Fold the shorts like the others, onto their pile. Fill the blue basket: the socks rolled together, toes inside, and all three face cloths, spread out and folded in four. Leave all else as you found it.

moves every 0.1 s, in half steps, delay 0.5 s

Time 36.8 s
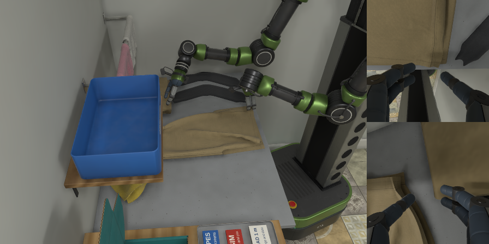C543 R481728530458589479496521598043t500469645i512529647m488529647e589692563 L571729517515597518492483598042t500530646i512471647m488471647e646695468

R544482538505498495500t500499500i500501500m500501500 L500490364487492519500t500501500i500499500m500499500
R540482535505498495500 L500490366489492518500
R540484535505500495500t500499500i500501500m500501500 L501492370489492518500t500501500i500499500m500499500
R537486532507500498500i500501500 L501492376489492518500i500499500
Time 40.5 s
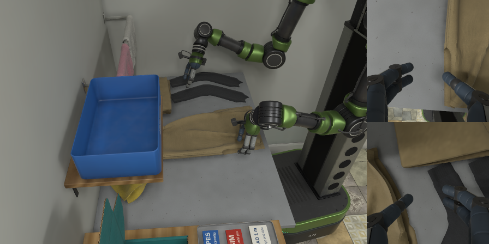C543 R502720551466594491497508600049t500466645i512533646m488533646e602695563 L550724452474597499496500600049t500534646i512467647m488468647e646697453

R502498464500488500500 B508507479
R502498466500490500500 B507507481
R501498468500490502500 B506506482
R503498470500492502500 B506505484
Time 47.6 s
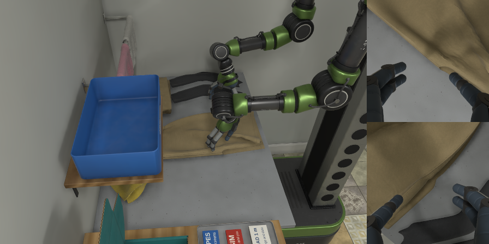C543 R542733529481598497410484540086t500448645i512550647m488551647e620657555 L532730460478598502579517558074t500546646i512455647m488455647e614656446

R521524492501482488500t500498500i500503500m500503500 L500506498492530499500t500502500i500497500m500497500
R521524492501482488500i500502500m500502500 L498504498492528499500i500498500
R521526492501482488500t500498500i500502500m500502500 L498504498492526501500t500502500i500498500m500498500
R519524492503482490500 L500504498492524501500
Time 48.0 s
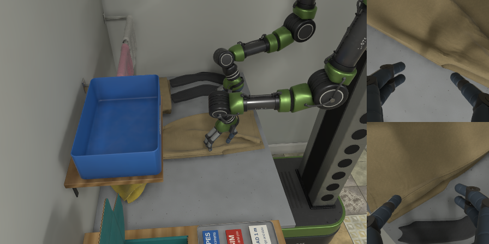C543 R548736526484599499404484522091t500445645i512553647m488554647e620657555 L531731460478598502588519543078t500548646i512453647m488453647e612655446

R517524494503484490500t500497500i500502500m500502500 L502504498494524501500t500502500i500498500m500498500
R515522494503484490500i500502500m500502500 L502502500494522499500i500498500
R514518495501486490500t500497500i500503500m500503500 L500502500494522499500t500503500i500497500m500497500
R510514497501488492500 L500502500494518499500
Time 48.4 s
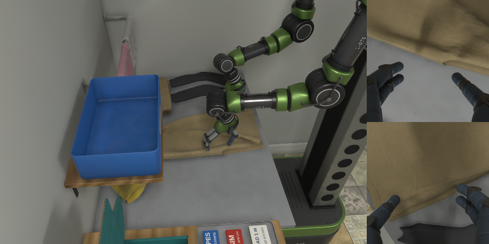C543 R552740525490600499401490511096t500443645i512556647m488556647e617657554 L531732459479598501594520527083t500550646i512451647m488451647e610655447

R508510499501490494500t500499500 L500500500496516500500
hold
R502502500500496498500 L502498500498506500500
hold
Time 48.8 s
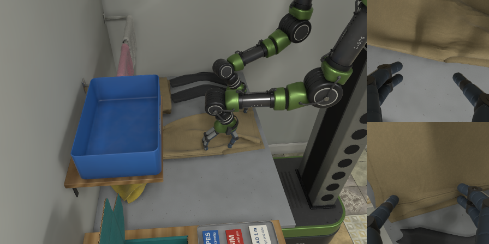C543 R554744524496600500400496502101t500440646i512558647m488558647e614656552 L531733459479598500597521514086t500552646i512449647m488449647e609655448

hold
hold
hold
hold
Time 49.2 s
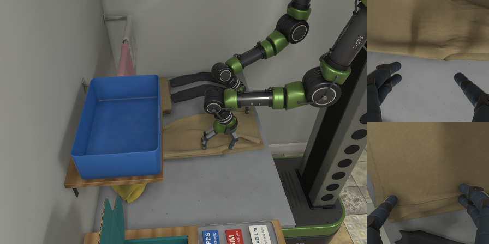C543 R555746523500600500400500496104t500439646i512560647m488560647e612656551 L530733459479598500598521505090t500554646i512447647m488447647e608655448

hold
R502500502
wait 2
R502502500
R502504500
R502504500
R502504500
hold
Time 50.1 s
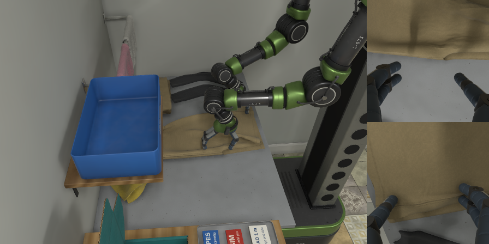C543 R555746523500600500400500496104t500439646i512560647m488560647e612656551 L531733459479598499598521504090t500554646i512447647m488447647e608655448

hold
hold
R502500500
R502502500
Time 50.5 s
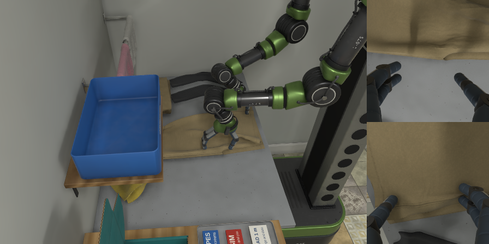C543 R555747523500600500400500496104t500439646i512560647m488560647e612656551 L531733459479598499598521504090t500554646i512447647m488447647e608655448

hold
R502502500
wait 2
R500502502
R500502504
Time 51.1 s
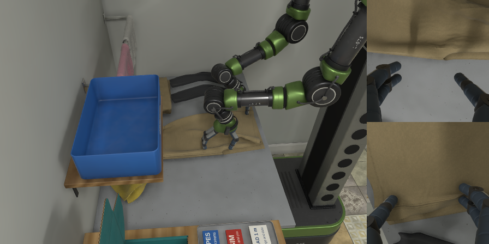C543 R555747523500600500400500496104t500439646i512560647m488560647e611656551 L531733459479598499598521504090t500554646i512447647m488447647e608655448

R501502506
R501500510500498500500
R501500514
R502500518500496500500
R502500520
R502500520500496500500
R502500516
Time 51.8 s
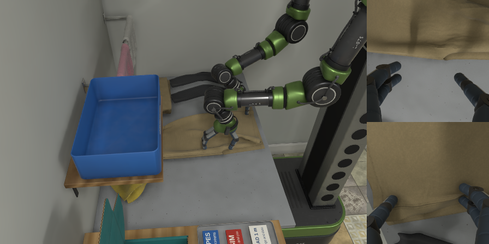C543 R555748524500600500400500496104t500439646i512560647m488560647e611656551 L531733459479598499598521504090t500554646i512447647m488447647e608655448

R501500512
R501500508502498500500
hold
hold
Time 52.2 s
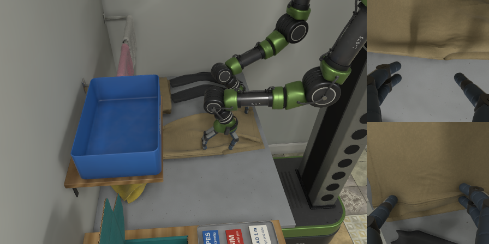C543 R555748526500600500400500494104t500439646i512560647m488560647e612656552 L531733459479598499598521504090t500554646i512447647m488447647e608655448

hold
R500502502
R500504502
R501504506500498500500
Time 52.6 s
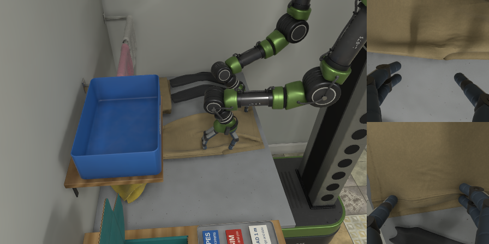C543 R555748528500600500400500493104t500439646i512560647m488560647e612656552 L531733459479598499598521504090t500554646i512447647m488447647e608655448

R501504508500496500500
R501502512500492500500
R502502516500490500500
R502502518500488500500
R502502520500488500500i500499500
R502502518500488500500
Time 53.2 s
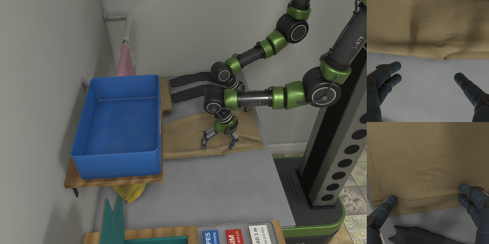C543 R555748529500600500400500491104t500439645i512560647m488560647e612656552 L531733459479598499598521504090t500554646i512447647m488447647e608655448

R502502518500490500500
R503502514502490500500i500498500
R503502510502492500500
hold
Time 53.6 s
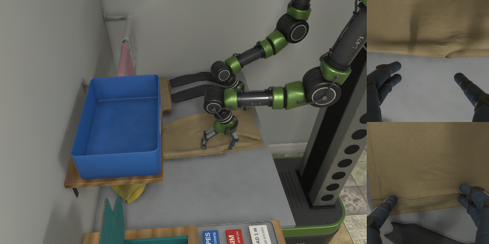C543 R555748531500600500401500485105t500439645i512561646m488560647e613656552 L531733459479598499598521504090t500554646i512447647m488447647e608655448

R502502504500496500500i500497501
hold
hold
Ri500496501
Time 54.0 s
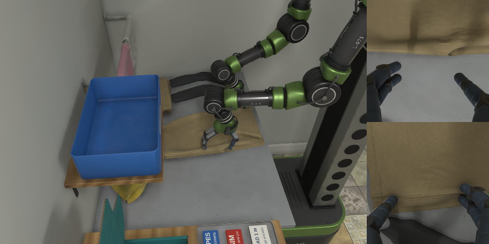C543 R555748533500600500402500480105t500439645i512561646m488560647e613656553 L531733459479598499598521504090t500554646i512447647m488447647e608655448

hold
L502500504t500499500i500501500m500501500
Ri500496501 L507500507500498498500t500494500i500504500m500504500
L513502513502496496500t500499500i500501500m500500499
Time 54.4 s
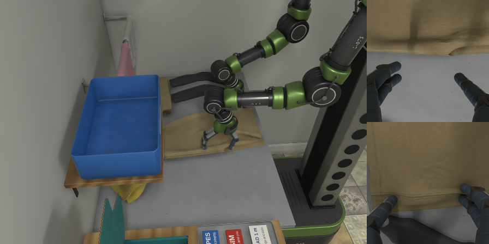C543 R555748533500600500402500478105t500439645i512561646m488560647e613656553 L531733459479598499598521504090t500554646i512447647m488447647e608655448

L520504522501496494500t500493500i500506500m500505500
Ri500495501m500500499 L527508529501496494500t500499500i500501500m500501500
L534510537501494492500t500496500i500503500m500503500
L538512540501494492500t500501500i500499500m500501500
L541514544501492490500t500497500i500503500m500503500
Rm500500501 L541516544501492490500t500499500i500502500m500502500
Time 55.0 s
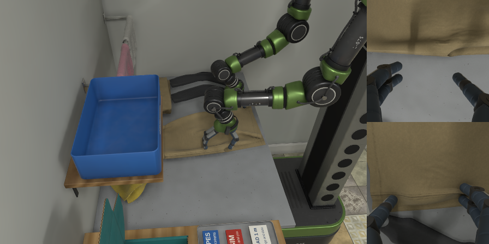C543 R555748533500600500402500478105t500439645i512561646m488560647e613656553 L532733460481598499598519505085t500551646i512449647m488449647e608655448

Rt500501500 L539516542503492490500t500497500i500503500m500503500
Ri500495501 L536516536503494492500t500499500
L529516531503494492500t500496500i500503500m500503500
L525514524501494492500t500499500i500502500m500502500
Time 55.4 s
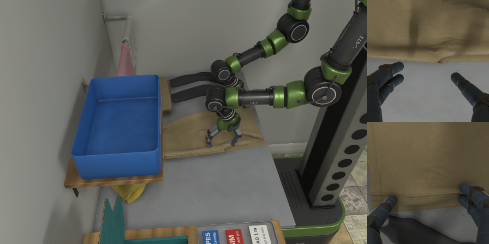C543 R555748533500600500402500478104t500439645i512561647m488560646e613656553 L537735466485599499599515508080t500549646i512452647m488451647e610655449

Ri500495501 L518514516t500496500i500503500m500503500
L513516513501496494500t500500499i500500499m500501500
L511516509501498494500t500497500i500503500m500503500
L511518509501498494500t500500499i500501500m500501500
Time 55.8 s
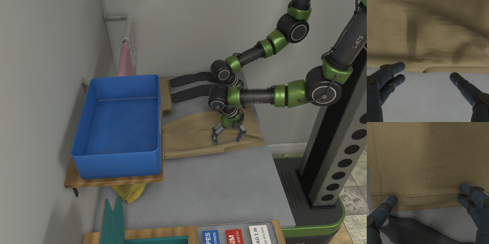C543 R555748533500600500402500478104t500439645i512560647m488560647e613656553 L543738472490600499599510513075t500546646i512454647m488454647e611655450

L511516507501498494500t500499500m500501500
L509518507t500498500i500502500m500502500
L507516505500496496500t500494500i500504500m500504500
Rt500501501 L507516505500498496500t500498500i500502500m500501500
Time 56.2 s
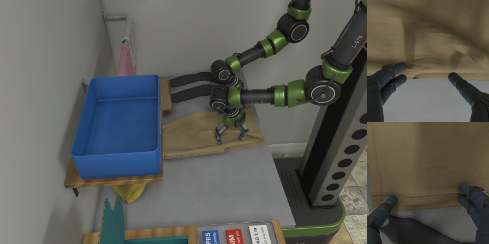C543 R555748533499600500402499478104t500439645i512560647m488560647e613656553 L546741475494600500599506515070t500544645i512456646m488456647e609655451

L504514504500498496500t500494500i500505500m500505500
L504514502t500502500i500501500m500501500
Rm500500499 L502514502500498498500i500499500
L502512500i500498500m500499500
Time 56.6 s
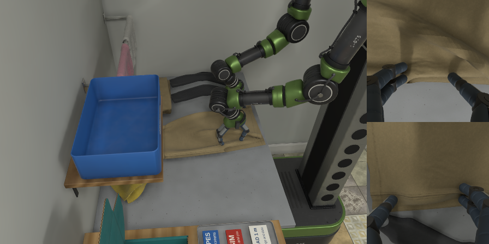C543 R555748533499600500402499478104t500439645i512560647m488560647e613656553 L547744476497600500599502516067t500542645i512458647m488458647e608654451

L502510500
L502508500
Rt500501500m500500501 Lm500499500
hold
